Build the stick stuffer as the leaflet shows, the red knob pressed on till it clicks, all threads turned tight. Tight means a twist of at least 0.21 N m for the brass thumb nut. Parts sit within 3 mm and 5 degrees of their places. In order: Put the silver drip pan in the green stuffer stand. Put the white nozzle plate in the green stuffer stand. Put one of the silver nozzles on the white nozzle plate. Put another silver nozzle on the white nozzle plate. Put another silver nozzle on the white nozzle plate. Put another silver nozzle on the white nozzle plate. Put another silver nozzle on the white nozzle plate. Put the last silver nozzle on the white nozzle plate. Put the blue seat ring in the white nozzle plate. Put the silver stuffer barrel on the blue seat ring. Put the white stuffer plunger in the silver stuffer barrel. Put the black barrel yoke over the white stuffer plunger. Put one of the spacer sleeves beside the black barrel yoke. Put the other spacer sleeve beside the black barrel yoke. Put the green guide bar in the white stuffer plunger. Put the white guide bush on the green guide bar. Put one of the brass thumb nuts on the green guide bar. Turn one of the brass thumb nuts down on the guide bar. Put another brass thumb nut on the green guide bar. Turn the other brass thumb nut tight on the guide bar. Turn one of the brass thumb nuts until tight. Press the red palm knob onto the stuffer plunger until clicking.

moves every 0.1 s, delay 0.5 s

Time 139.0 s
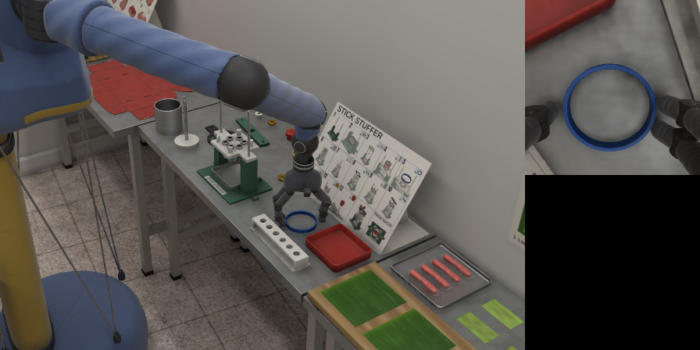C534 R530830682499600501400499494098t500433676i515554677m485552677e488680605

Ri500495500
Rm500500501
hold
Rt500509500i500498500m500498500
Rt500513500i500497500m500495500
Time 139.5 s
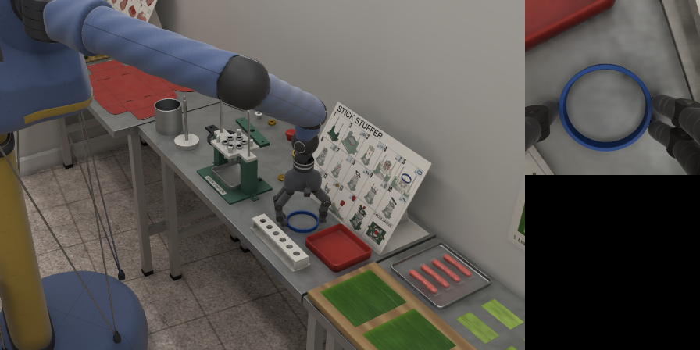C534 R530830682499600501400499494095t500432676i515549678m485550678e488680605

Rt500515501i500495500m500492500
Rt500511501i500492500m500491500
Ri500492500
Rt500509500
Rm500492500
hold
R499495500
R499486500
R498479502i500489499m500492499
R497478506
R495477515
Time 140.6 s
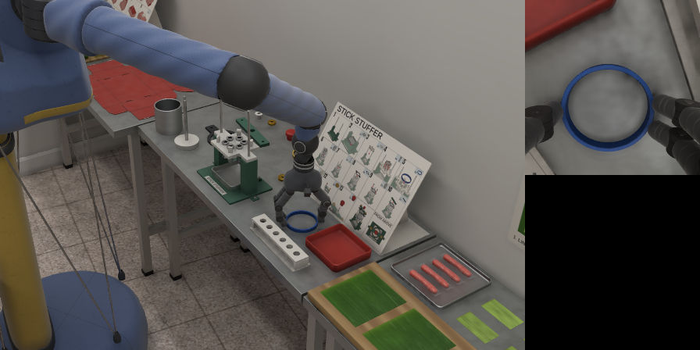C534 R530830682499600501400499494090t500437676i515550678m485549678e488680604

R492473526e508489512
R492468536
R491466541
R490465544
R490466545
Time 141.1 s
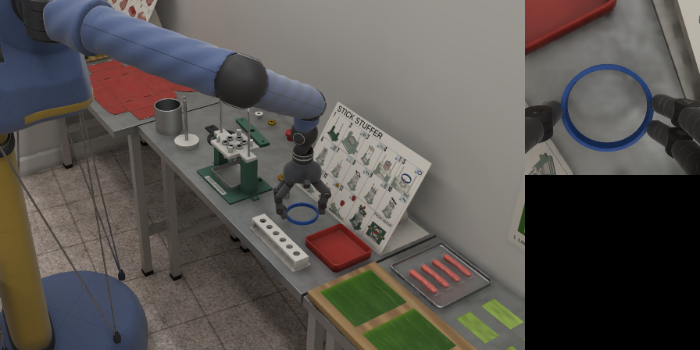C534 R530822684501600501400501494090t500437676i515550678m485548678e487678602

R489466546e515486530
R488467546500498500500
R486467546500493500500
R483469545499488501500
R481470544499484501500e512484535
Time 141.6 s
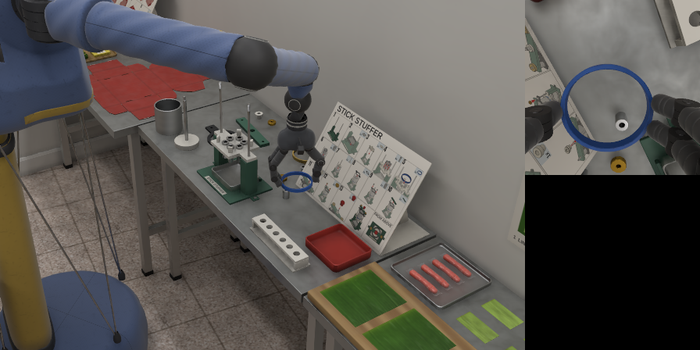C534 R525805704501600501400501494090t500437676i515549678m485548678e492671611

R476472542500482501500e510483534
R468475536500481501500
R461479529499481501500
R454489518499481501500
R449496506500481501500e502498507
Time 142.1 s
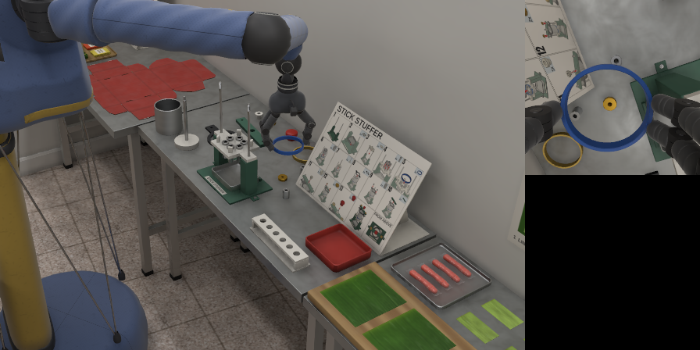C534 R518788729500600501402501481090t500437676i515549678m485548678e499664628

R448505495500482501500e500502502
R451511489500484501500
R462514487499488501500
R477512491500493501500
R488510496500497501500
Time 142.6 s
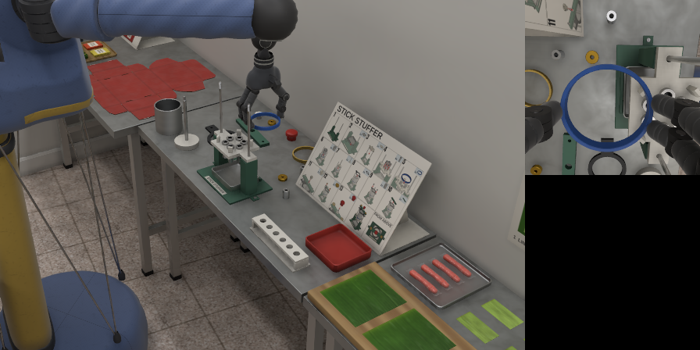C534 R498779743500600500415500448090t500437676i515549678m485548678e503657643

R495504499
hold
hold
R496504499499500500500
R495509498499499500500
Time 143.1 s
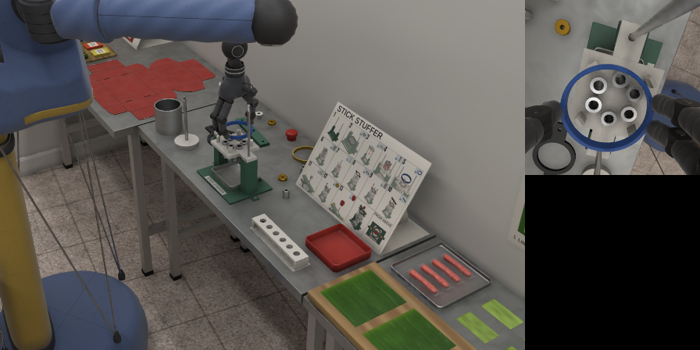C534 R479785738500600500429499430090t500437676i515549678m485548678e504660643

R496509499
R498507499
R499508500
R499509500
R498509500
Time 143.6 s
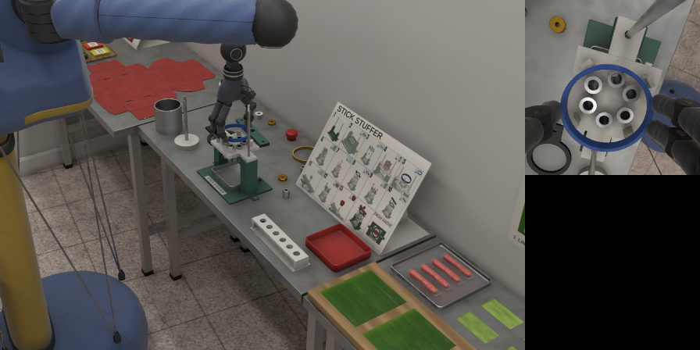C534 R477788738499600499429498430090t500437676i515549678m485548678e504661643

R498508500e500505499
R499505501e500503499
R499501501e501502499
hold
hold
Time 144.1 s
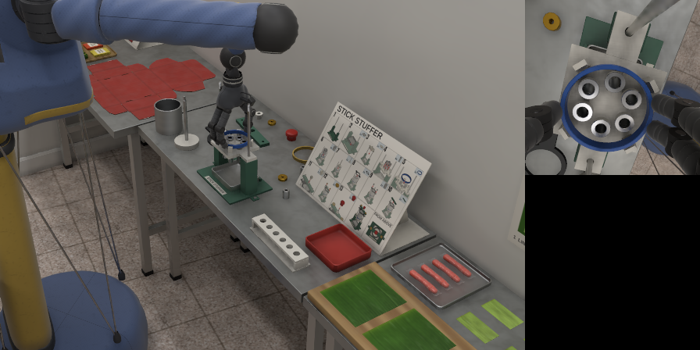C534 R477793737499600498429498429090t500437676i515549678m485548678e504665644

hold
hold
hold
hold
hold
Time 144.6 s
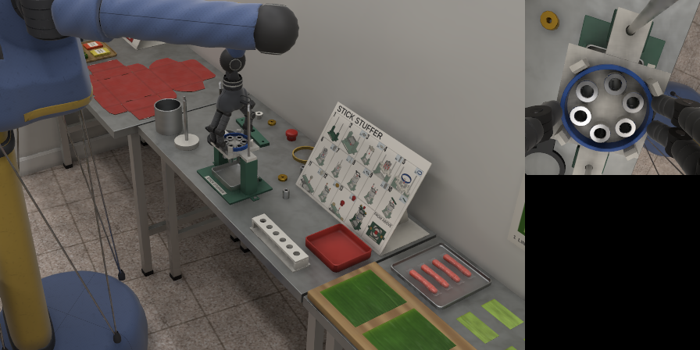C534 R477795737499600498429498429090t500436676i515549678m485548678e504666645

Rt500505501i500495500m500497500
Rt500499500i500499500m500499500
Rt500499500i500502500m500502500
Rt500498500i500503500m500503500
Rt500497500i500504500m500504500
Rt500493500i500512500m500512500
Ri500512500m500513500
Rt500498500
Rt500503500
Rt500506500
hold
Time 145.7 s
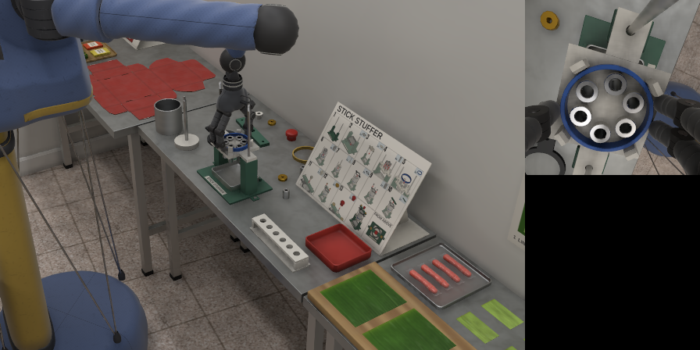C534 R477795738499600498429498429097t500433676i515553678m485552678e504666645

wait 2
R500488500t500497500i500504500m500504500
R499477501
R496470504
R492468508e500478505
R485467521e503464524
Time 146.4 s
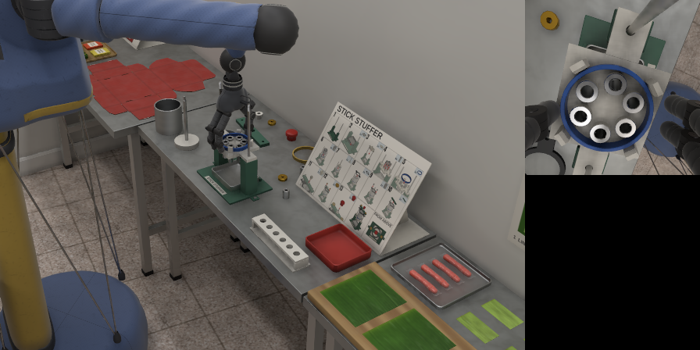C534 R477795738499600498429498429107t500434676i515564678m485564678e504666645

R477469532e504465540
R471477539e505479547
R468487542500501500500e504493551
R468496543e504502552
R468503543e502507554
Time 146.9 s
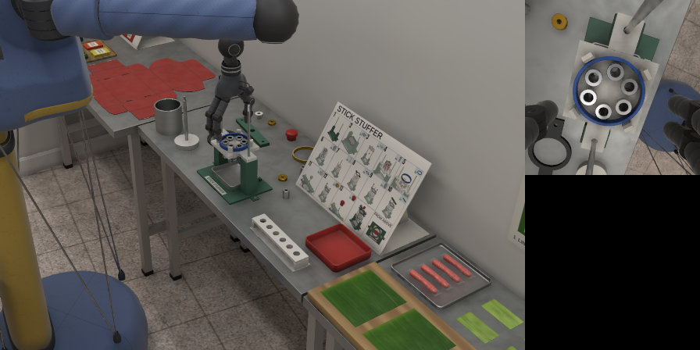C534 R475782740499600499429499429114t500431676i515567678m485567678e504659645

R467507543501500500500e500509555
R467510544e498512555
R468512544501501499500e496516554
R468515542e494518552
R469516541e491519551
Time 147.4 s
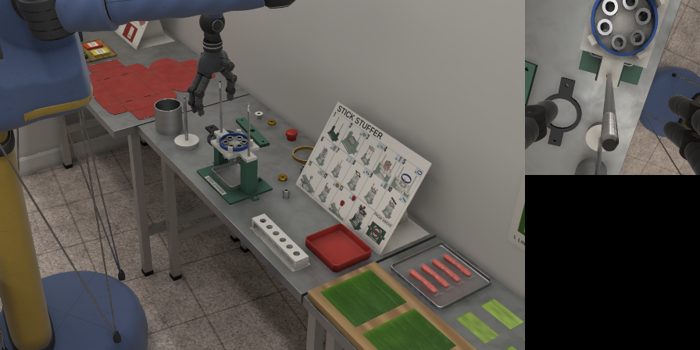C534 R460775761499600499429499430114t500431676i515567678m485567678e507648672

R468518541502500500500e488519550
R469518542
R469518541
R469519541
R470520540501500499500
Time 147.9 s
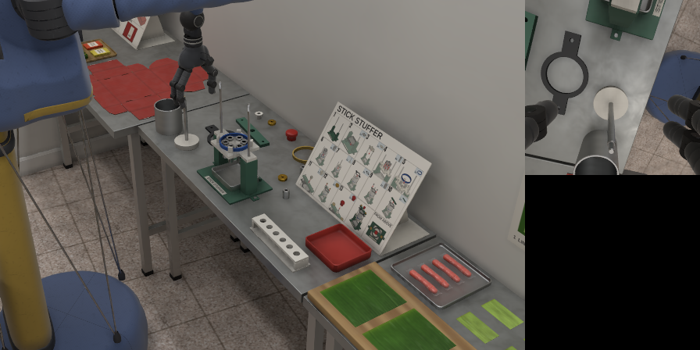C534 R443782785500600499428499431114t500431676i515567678m485567678e504654705

R472519538
R474518534e482517534
R481514525e487512523
R487510515e492510513
R494505507e496506506
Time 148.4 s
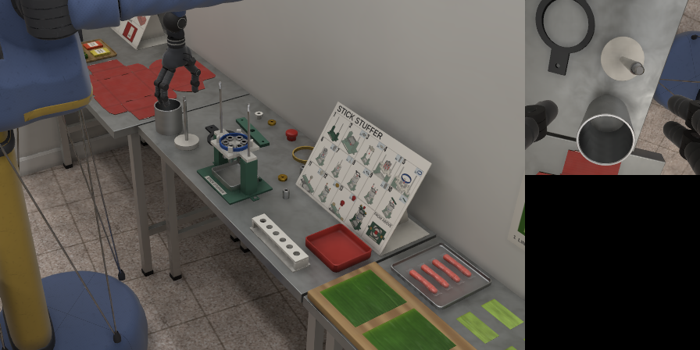C534 R426792807499600500428499431114t500431676i515567678m485567678e496665733

R498501502
hold
hold
hold
R497506499501501500500
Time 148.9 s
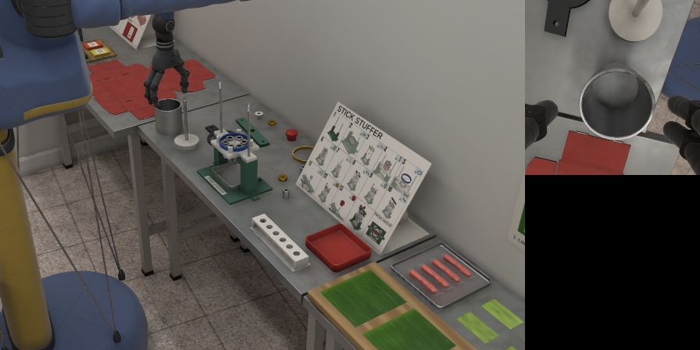C534 R416800821500600500428500431114t500431676i515567678m485567678e487673750

R496514498501501501500
R496520498
R497522499
R497518500
R498512500
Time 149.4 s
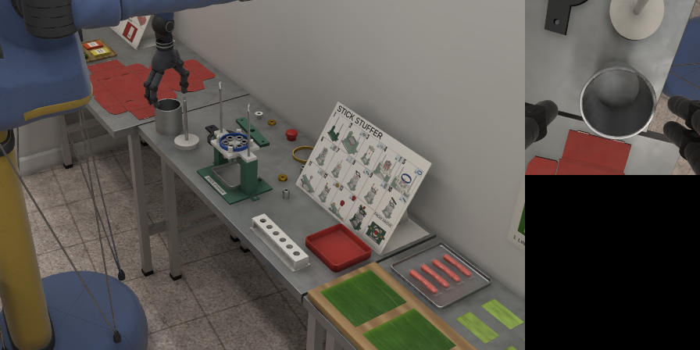C534 R416801821500600501428501431114t500431676i515567678m485567678e487673751

R499505500
R499501500
hold
hold
Rt500507500i500496500m500496500
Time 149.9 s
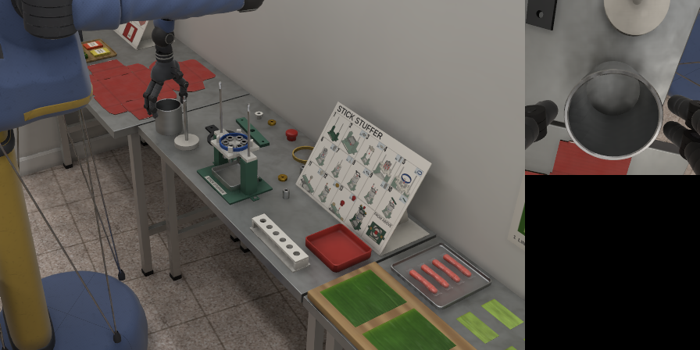C534 R415811820499600501427500432114t500431676i515567678m485567678e486681751

Rt500508500i500495500m500495500
Rt500506500m500495500
Ri500495500m500495500
Ri500495500m500495500
Ri500495500m500495500
Rt500502500i500495500m500495500
Rt500503500i500495500m500495500
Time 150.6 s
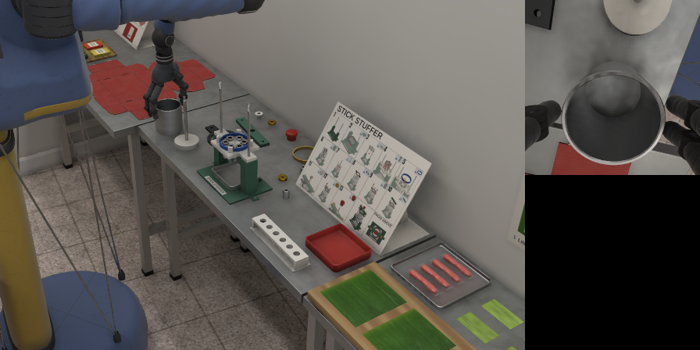C534 R415812820499600502427500432106t500436676i515565678m485564678e486682750

Rt500504500i500495500m500495500
Rt500504500i500501500m500500501
Rt500499500i500499500m500499500
Rt500506501i500494500m500494500
Rt500513500i500488499m500488499
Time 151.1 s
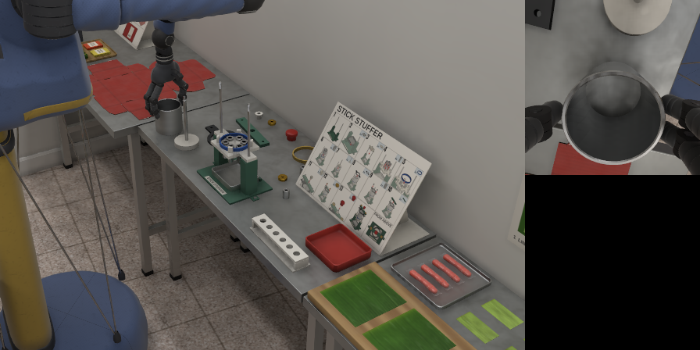C534 R415812820499600502427500432097t500438676i515558678m485558678e486682750

Rt500519499i500485499m500485499
hold
Rt500520498i500484499m500484499
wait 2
R499489500m500483499
R500478500
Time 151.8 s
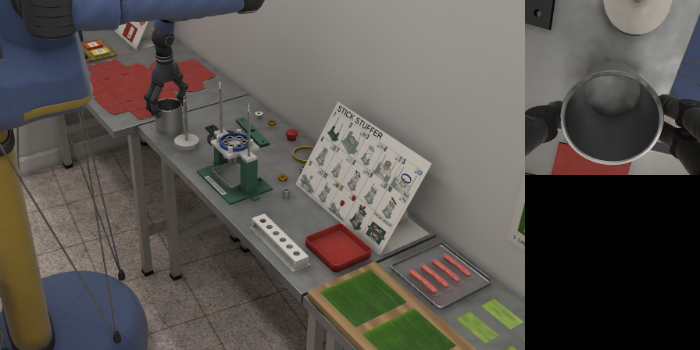C534 R415812820499600502427501432089t500443676i515554678m485554678e486682750

R504474501
R509474500e506479493
R521471500
R534468499
R542467496
R544468494500501500500
R545470492
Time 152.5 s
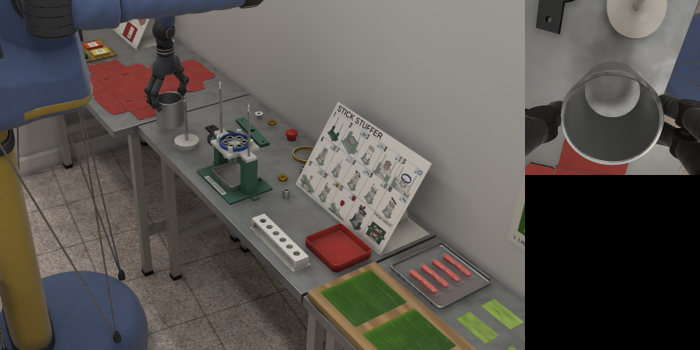C534 R417804820499600502427501432088t500443676i515554678m485554678e487678749

R546472489e514477465
R546474486e513478464
R546475484e512480463
R545477481e511484462
R545477479500501500500e509484462
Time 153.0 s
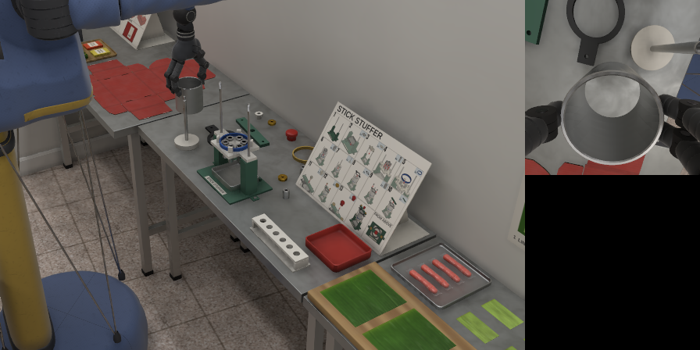C534 R437788818499600502427501432088t500443676i515554678m485554678e494664737

R544479475e508484460
R542481471e508488457
R539483466499500500500e507489456
R536484462e505490456
R531486458e504491452
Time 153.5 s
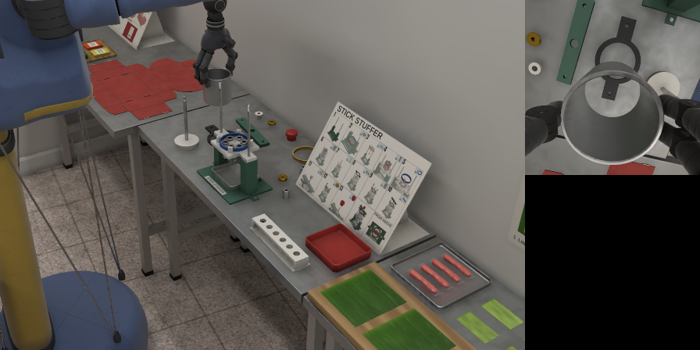C534 R463776809499600502427501432088t500443676i515554678m485554678e501653716

R524489454500501500500e503495448
R517491450e501497446
R510494447e498497448
R500497446e497500447
R492499447e495502449
